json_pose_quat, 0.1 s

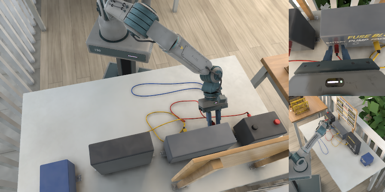R 485 573 54, 63 31 -72, 43 -90 0, 28. Base. Camera 871 326 875, -48 -8 -87, -21 98 2
{"arm": {"position": [0.485, 0.573, 0.054], "rotation": [0.085, -0.903, -0.206, -0.368], "gripper": 0.028}, "base": [0.000, 0.000, 0.000]}

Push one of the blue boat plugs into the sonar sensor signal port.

{"arm": {"position": [0.480, 0.572, 0.057], "rotation": [0.087, -0.902, -0.210, -0.367]}}
